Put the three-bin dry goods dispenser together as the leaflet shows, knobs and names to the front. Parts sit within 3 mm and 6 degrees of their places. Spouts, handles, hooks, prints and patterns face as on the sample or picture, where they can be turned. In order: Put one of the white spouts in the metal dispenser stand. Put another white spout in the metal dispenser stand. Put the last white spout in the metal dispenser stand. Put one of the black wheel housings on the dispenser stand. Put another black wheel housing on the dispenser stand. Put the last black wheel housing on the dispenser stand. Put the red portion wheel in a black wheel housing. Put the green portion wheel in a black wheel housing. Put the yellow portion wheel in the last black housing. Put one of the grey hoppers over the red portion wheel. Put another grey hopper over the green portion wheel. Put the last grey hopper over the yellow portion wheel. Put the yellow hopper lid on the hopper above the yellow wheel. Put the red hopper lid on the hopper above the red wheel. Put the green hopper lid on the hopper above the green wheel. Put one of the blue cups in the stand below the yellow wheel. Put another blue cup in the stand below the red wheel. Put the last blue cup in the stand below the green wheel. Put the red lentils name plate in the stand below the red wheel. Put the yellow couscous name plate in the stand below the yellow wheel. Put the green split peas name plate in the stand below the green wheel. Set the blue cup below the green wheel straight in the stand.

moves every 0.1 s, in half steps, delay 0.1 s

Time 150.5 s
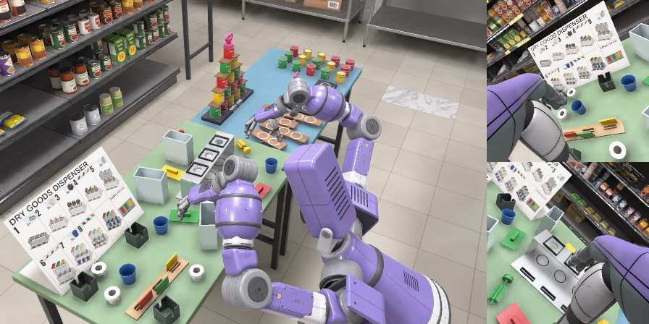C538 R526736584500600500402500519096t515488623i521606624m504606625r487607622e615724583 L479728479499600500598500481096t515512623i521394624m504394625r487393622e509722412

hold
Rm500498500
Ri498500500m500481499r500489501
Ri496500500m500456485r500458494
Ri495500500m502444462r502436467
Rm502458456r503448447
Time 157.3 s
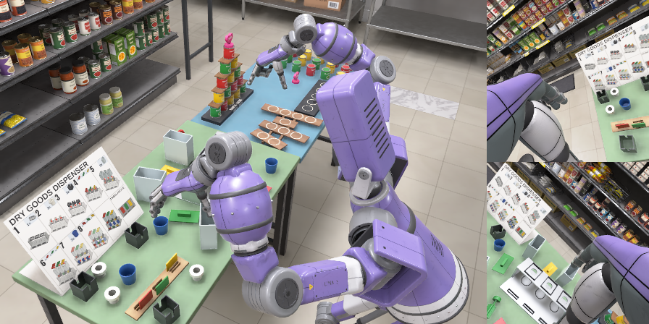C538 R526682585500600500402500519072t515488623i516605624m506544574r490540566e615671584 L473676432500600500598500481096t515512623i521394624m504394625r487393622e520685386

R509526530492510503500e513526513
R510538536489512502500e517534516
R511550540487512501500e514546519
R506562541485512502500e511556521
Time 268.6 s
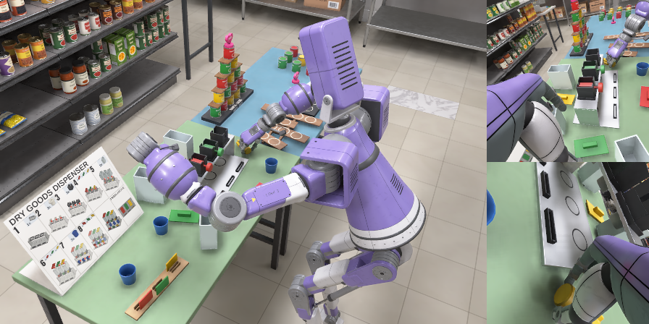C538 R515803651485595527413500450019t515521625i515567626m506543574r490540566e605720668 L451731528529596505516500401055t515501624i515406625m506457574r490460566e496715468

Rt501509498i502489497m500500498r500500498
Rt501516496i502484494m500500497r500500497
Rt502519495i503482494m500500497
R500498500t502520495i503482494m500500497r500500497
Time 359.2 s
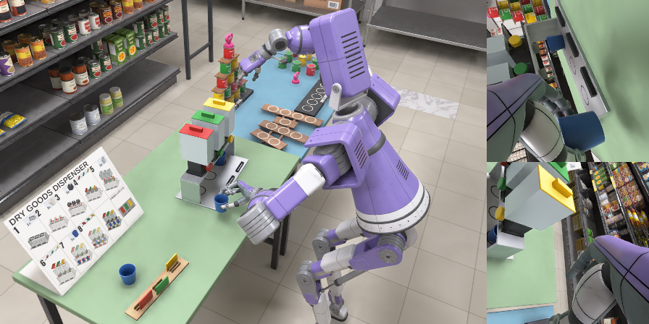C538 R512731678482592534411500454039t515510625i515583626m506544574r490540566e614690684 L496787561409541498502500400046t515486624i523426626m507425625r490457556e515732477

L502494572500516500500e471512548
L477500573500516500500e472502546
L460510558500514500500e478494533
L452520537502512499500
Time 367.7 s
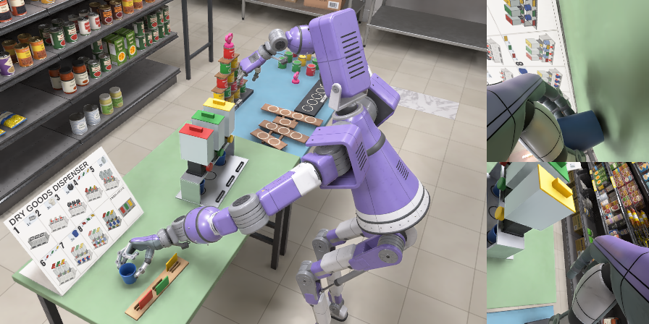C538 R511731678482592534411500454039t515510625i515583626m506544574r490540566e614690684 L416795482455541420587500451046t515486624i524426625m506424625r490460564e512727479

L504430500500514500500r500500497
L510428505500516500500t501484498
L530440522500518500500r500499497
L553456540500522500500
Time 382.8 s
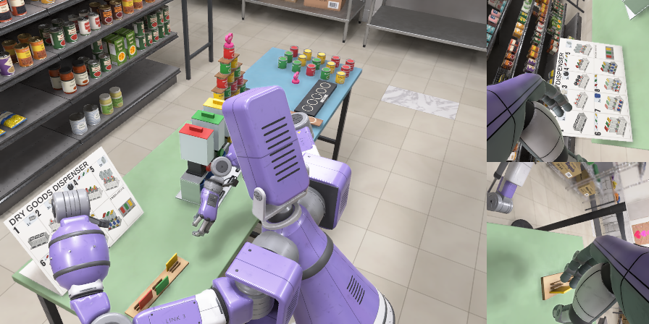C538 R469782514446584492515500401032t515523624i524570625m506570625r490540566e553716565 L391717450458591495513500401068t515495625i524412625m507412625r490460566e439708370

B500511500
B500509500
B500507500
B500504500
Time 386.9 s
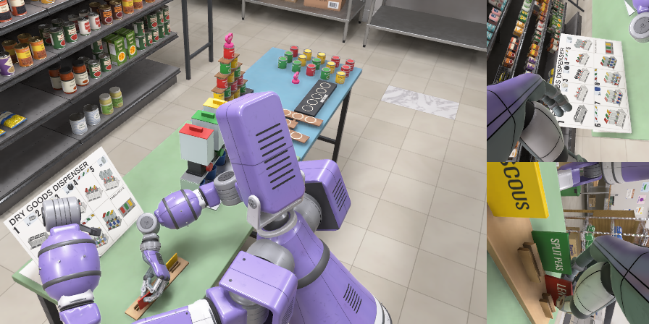C538 R435798458457561434584500446002t515536625i524554626m506551626r490540566e498746526 L389717446458591495513500401068t515495625i524412625m507412625r490460566e437708366

Rt501503499i499499499m500498499
Rt501508497i499498498m500496497r500500498
Rt501512496i499497498m500495497r500500497
R500494500500502500500i499496498
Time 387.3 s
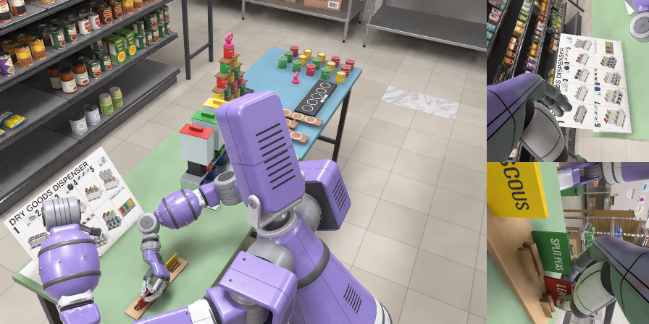C538 R435798458457562434584500446000t515537624i524554625m506551625r490540564e498746526 L389717446458591495513500401068t515495625i524412625m507412625r490460566e437708366

R500486500i499495498r500500497
R500468500500508500500m499495498r500500497e505480520
R502450499500516500500e513470537
R504434500502524499500r500501497
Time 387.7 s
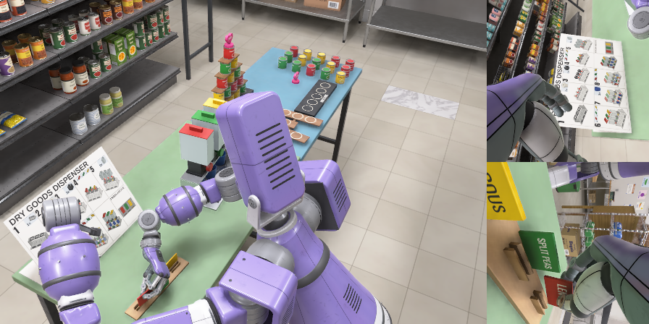C538 R435791458453562437580500440000t515537624i524553625m506551625r490540561e500742531 L389717446458591495513500401068t515495625i524412625m507412625r490460566e437708366

R506424501501530497500
R512420516499540498500
R525430536499546498500r500501497e565450570
R540444557499550498500e580440573
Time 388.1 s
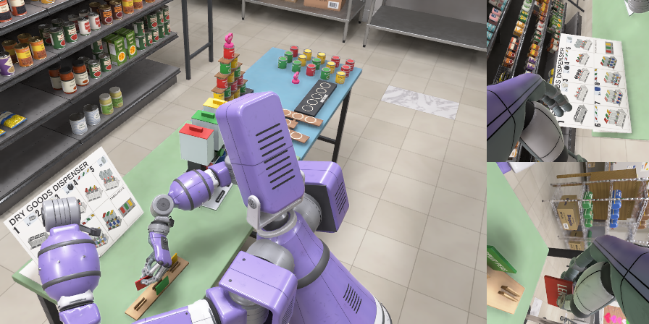C538 R437775463438563454559500419000t515537624i524553625m506551625r490542558e510732545 L389717446458591495513501401068t515495625i524412625m507412625r490460566e437708366

R550456573499552498500
R555464581498552497500
R554474584498550497500
R556480590499550498500e610442533
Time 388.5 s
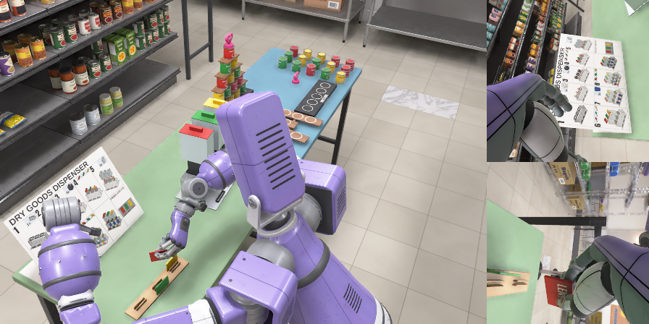C538 R449767484424564485518499402000t515537624i524553625m506551625r490542556e533720558 L389717446458591495513501401068t515495625i524412625m507412625r490460566e437708366

R556482590498548497500e610448521
R556482590498548497500
R555484593498550497500
R554484591498550497500
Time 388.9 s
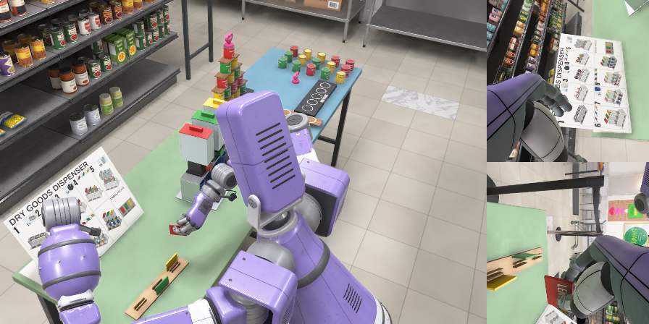C538 R460763503425565509485497401000t515537624i524553625m506551625r490542556e559712561 L389717446458591495513501401068t515495625i524412625m507412625r490460566e437707366

R553484594499550498500
R554484598499552498500
R553484597498552497500
R552484595498550497500
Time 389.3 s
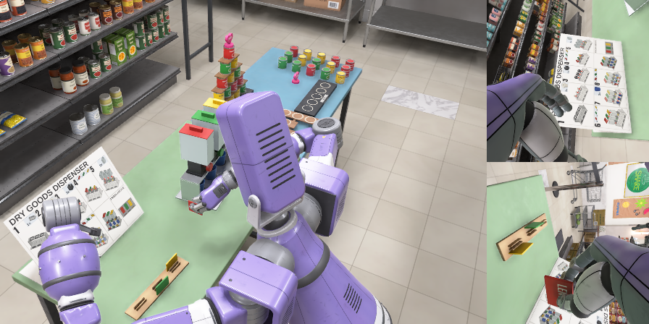C538 R474759528436567539445496416000t515537624i524553625m506551625r490542556e582713556 L389717446458591495513501401068t515495625i524412625m507412625r490460566e437707366

R552482595499550498500e576502460
R552484595497550499500e567508461
R549486594497550499500e553510465 Le499506503
R546490594500552500500
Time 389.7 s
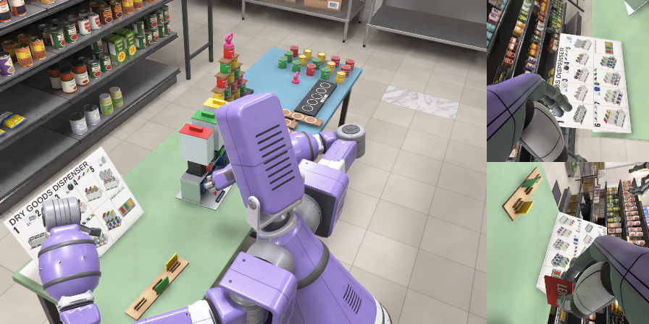C538 R485756550456568558418495443000t515537624i524553625m506551625r490542556e598714547 L389716446458591495513501401068t515495625i524412625m507412625r490460566e437708367

R541500592500554500500
R535514587497556499500
R524528577497556499500
R512548568497558499500
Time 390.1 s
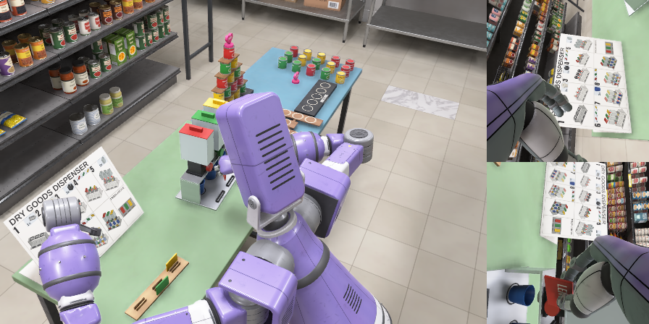C538 R493759567480569569403495477000t515537624i524553625m506551625r490542556e599715546 L389716446458591495513500401068t515495625i524412625m507412625r490460566e437708367

R497568552498556501500
R482586535498554501500
R472600522500552500500
R468598513500544500500e361508546
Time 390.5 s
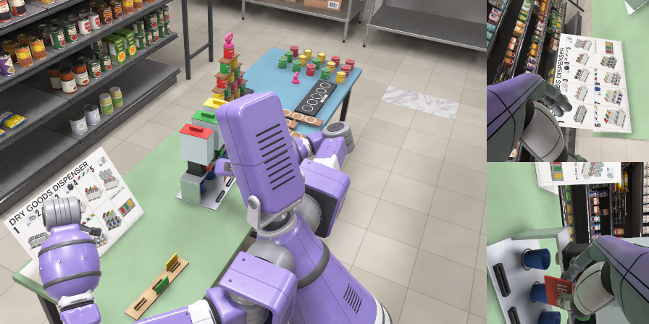C538 R491776576509570571402494518000t515537624i524553625m506551625r490542556e578715557 L389716446458591495513500401068t515495625i524412625m507412625r490460566e437708367

R468588506498536501500e374516529
R476568503498526501500e405518514
R487544501500516500500e442514505
R493524500500508500500
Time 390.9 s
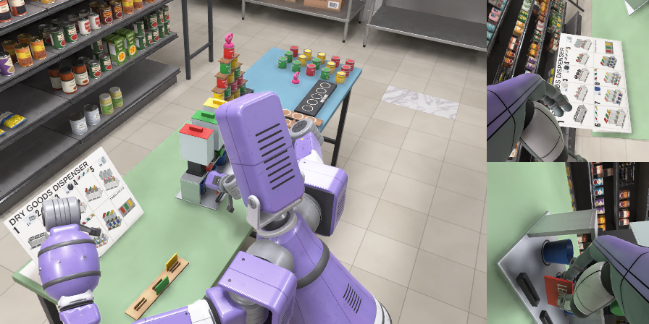C538 R487791577523570567408493539000t515537624i524553625m506551625r490542556e558718561 L389717446458591495513500401068t515495625i524412625m507412625r490460566e437708367

R496510500
hold
hold
hold
R502504499500492493500
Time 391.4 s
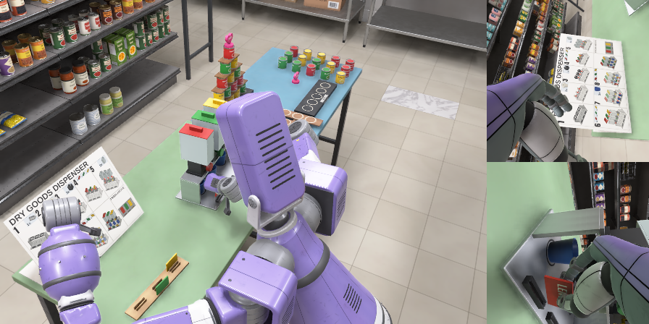C538 R486793577523571567408493540000t515537624i524553625m506551625r490542556e556719561 L389717446458591495513500401068t515495625i524412625m507412625r490460566e437708366

R502506499500482488500t500510497i499497499m500494497r500501500
R500506500499480487500
R499506498499482487500
R499506498500488493500
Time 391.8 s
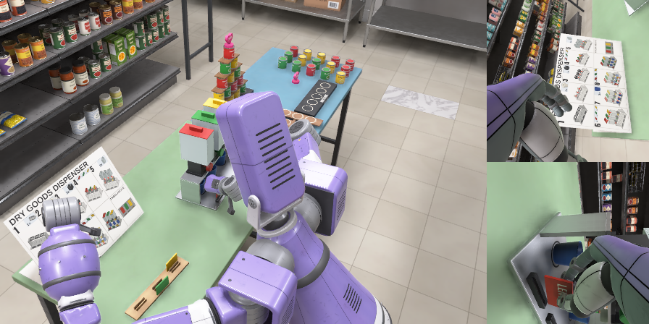C538 R486794577521569570404502527000t515537624i523554625m506551625r490543556e558718561 L389716446458591495513500401068t515495625i524412625m507412625r490460566e437708366

R500508500
R501510502
R501512502
R502508503
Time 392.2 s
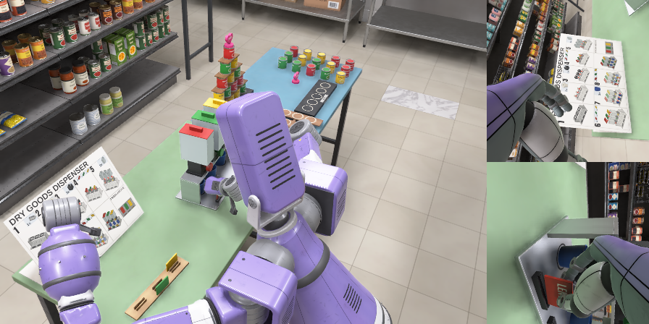C538 R486796578520568570403503525000t515537624i523554625m506551625r490543556e558718561 L389717446458591495513500401068t515495625i524412625m507412625r490460566e437708366

R504506507502500499500
R503508505507500496500
R498510497512500493500
R496510493515500493500
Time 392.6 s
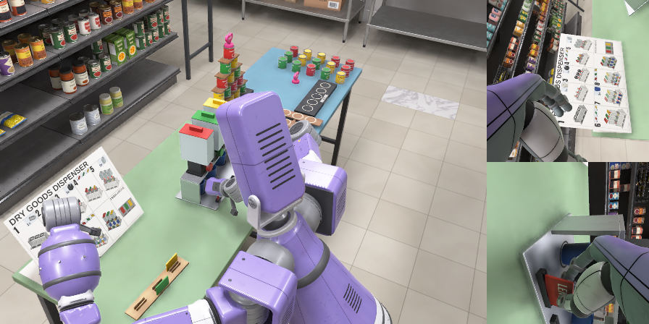C538 R487797578521565573403504525000t515537624i523554625m506551625r490543556e556720561 L389716446458591495513500401068t515495625i524412625m507412625r490460566e437708366

R496510493513500494500e480520498
R498506497508500497500e490512499
Re494506499
hold
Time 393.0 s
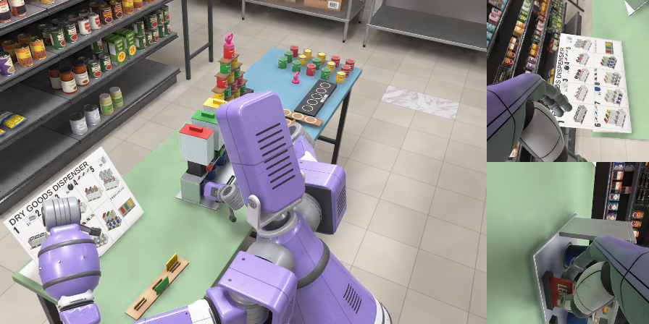C538 R486799577523559577403505525000t515537624i523554625m506551625r490543556e553722560 L389717446458591495513500401068t515495625i524412625m507412625r490460566e437708366

hold
Rt500508498i500497499m499496498
R502502499t500503499i500499499m500498499
Rt500499500i500501500m500501500
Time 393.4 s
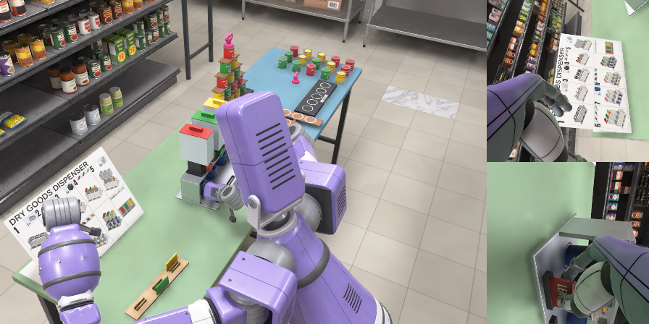C538 R486799577523559577403505525000t514537624i524554625m506551625r490543556e553722560 L389717446458591495513500401068t515495625i524412625m507412625r490460566e437708366

Rt500499500i500502500
R500502500t500498500i500502500m500502500
R500500500t500498500i500503500m500503500
R500492500t500494500i500506500m500508500r500499501
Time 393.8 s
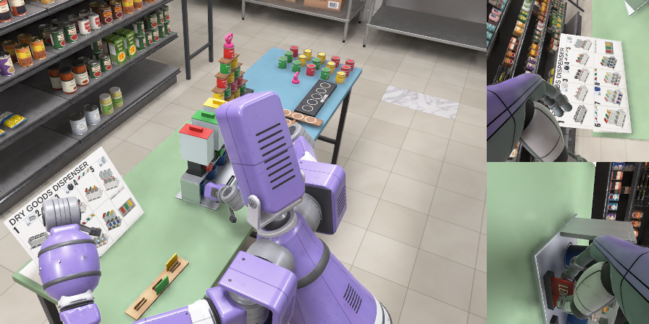C538 R486799577523559577403505525006t514534624i524557625m506554625r490543556e553722560 L389717446458591495513500401068t515495625i524412625m507412625r490460566e437708366

R502480499t501489500i500511501m500515500r500499505
R503460498496496500500t501491500i500510500r500499505
R505446497492492503500t501495500i500507500r500499505
R507442496488490503500t500499500i500503500r500499505
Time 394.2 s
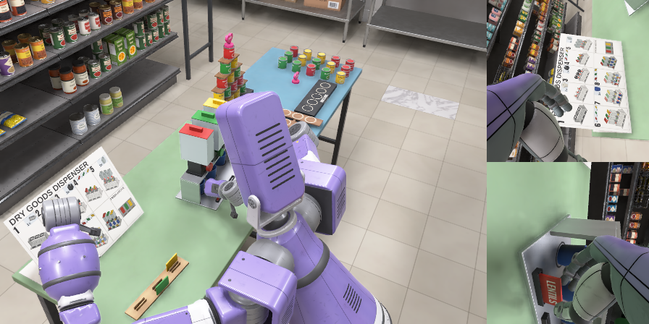C538 R487790577520562576402505521028t515525624i524567625m506568625r490541562e559719561 L389717446458591495513500401068t515495625i524412625m507412625r490460566e437708366

R503444489483486503500r500499504
R496444467477480505500r500499503
R490444445471474506500
R485446430467470504500
